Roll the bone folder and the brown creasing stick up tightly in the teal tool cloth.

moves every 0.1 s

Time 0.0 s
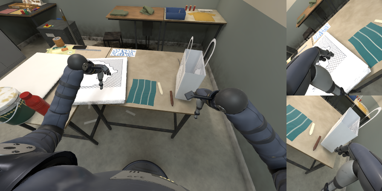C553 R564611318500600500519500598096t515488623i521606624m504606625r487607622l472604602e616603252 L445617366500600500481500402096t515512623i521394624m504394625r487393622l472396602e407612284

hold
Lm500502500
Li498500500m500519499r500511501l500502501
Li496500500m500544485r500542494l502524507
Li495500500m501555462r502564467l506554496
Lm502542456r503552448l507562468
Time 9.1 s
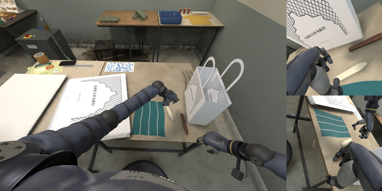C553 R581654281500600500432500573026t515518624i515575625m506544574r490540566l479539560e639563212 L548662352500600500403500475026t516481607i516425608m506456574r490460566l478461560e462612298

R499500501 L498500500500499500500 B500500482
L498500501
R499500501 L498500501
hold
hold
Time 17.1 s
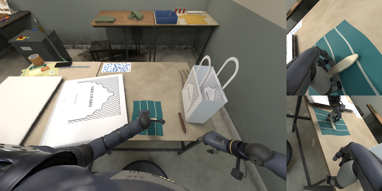C553 R581654281500600500432500573026t515518624i515575625m506544574r490540566l479539560e639563211 L508686333500600499498499400010t518471607i518437608m506455563r490457556l478458551e437630266

L500504500t500501500i500499500r500501500
Lt500503500i500498500r500501500
Lt500504500i500497500
Lt500505500i500496500
Lt500504500i499492500m500501505r500500503l501502502
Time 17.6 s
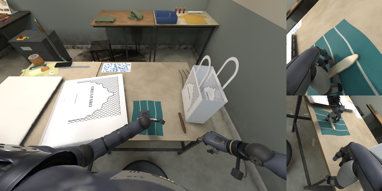C553 R581654281500600500432500573026t515518624i515575625m506544574r490540566l479539560e639563211 L508686333500600499498499400017t517476607i518433608m506455563r490458556l478458551e438630266

Lt499503500i499494500m500502507r500501503l501502505
Li499495500m500501509r500501507l500501504
Lm500500506l500501506
Lm500499504
Lr500500502l501501504
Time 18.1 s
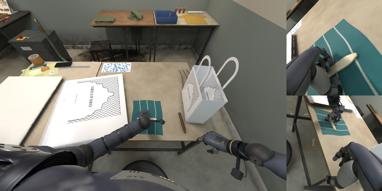C553 R581654281500600500432500573026t515518624i515575625m506544574r490540566l479539560e639563211 L508686333500600499498499400021t516478607i517427608m506456573r490459563l478461558e438630266

Lr500500502
Lm500500501r500500502
Li500500499
Li500501500
hold
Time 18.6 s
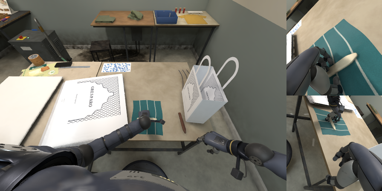C553 R581654281500600500432500573026t515518624i515575625m506544574r490540566l479539560e639563211 L508686333500600499498499400021t516478607i517427607m506456574r490459565l479461560e438630266

hold
Li500501500
hold
hold
L499489500t500501500i500498500
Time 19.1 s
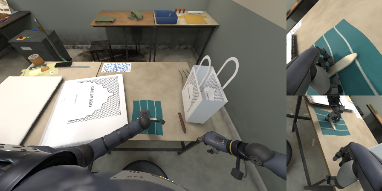C553 R581654281500600500432500573026t515518624i515575625m506544574r490540566l479539560e639563211 L508686333500600499498499400021t516478607i517428608m506456574r490459566l479461560e438630266

L499478500
L500473501
L500475500t500501500
L500484500
hold
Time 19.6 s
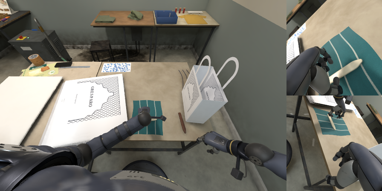C553 R581654281500600500432500573026t515518624i515575625m506544574r490540566l479539560e639563211 L508675333500600500498500400023t516479607i517426608m506456574r490459566l479461560e437630267

hold
hold
Lt500501501i499499502
Lt501505508i499493510
Lt503516516i498481517
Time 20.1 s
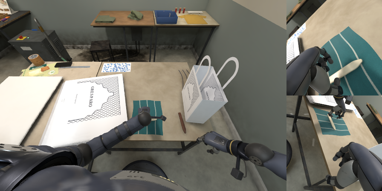C553 R581654281500600500432500573026t515518624i515575625m506544574r490540566l479539560e639563211 L508675333500600499498499400029t517483612i515421615m506456574r490459566l479461560e437630267

Lt500526515i499475513
Lt498525508i500480506
Lt498516501i501490500
Lt498507499i501495499
Lt499504499
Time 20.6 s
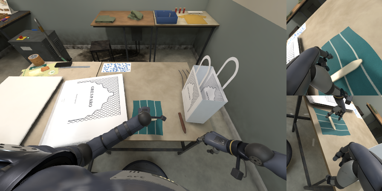C553 R581654281500600500432500573026t515518624i515575625m506544574r490540566l479539560e639563211 L508675333500600499498499400068t516510623i515399625m506456574r490459566l479461560e437630267

Lt499502500
L505499499501503501500t500488501i500505500
L517498496503511503500t500483501i500511500
L528496494504518504500t500485501e506497513
L534495493505521505500t500488500
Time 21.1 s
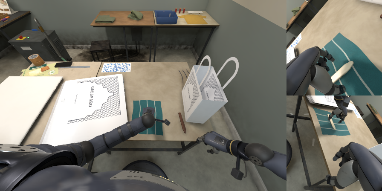C553 R581654281500600500432500573026t515518624i515575625m506544574r490540566l479539560e639563211 L516674331496600504479503402047t515496624i516410626m506456574r490459566l479461560e438629270

L535495493505522505500t500486500i500507499
L535495492505523505500t500486500i500512500
L534495492505523504500t500489500i500512500
L534495492504522504500t500498500i500511500
L534495492504522505500t500499500i500505500
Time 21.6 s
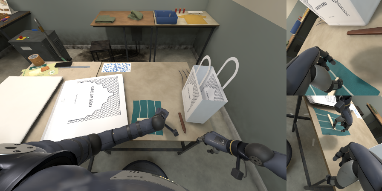C553 R581654281500600500432500573026t515518624i515575625m506544574r490540566l479539560e639563211 L534671328491598516441507419026t515481624i515425625m506456574r490459566l479461560e445627277

L535494492505523505500t500499500i500503500e515492518
L534495492505523505500t500497499i500503499m500500499e515490519
L534495492505522504500t500499500i500501500m499500500e517490518
L534495492505522504500t500498500i500503500
L534495492504522504500t500500501i500499500m500500501
